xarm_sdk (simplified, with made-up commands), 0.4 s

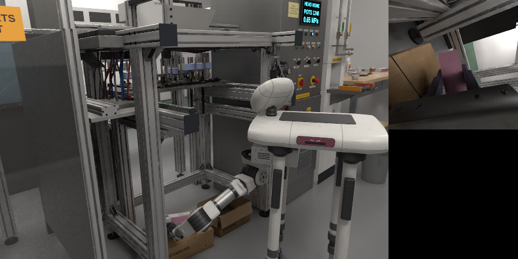R 823 -18 201, 82 -55 -17, 8 -18 98, 39. Camera 2 1309 1189, 38 -89 -26, -92 -38 -3
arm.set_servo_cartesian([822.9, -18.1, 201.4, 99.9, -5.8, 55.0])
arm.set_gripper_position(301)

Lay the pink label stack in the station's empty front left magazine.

arm.set_servo_cartesian([782.0, -60.9, 254.1, 99.7, 2.8, 46.2])
arm.set_gripper_position(224)
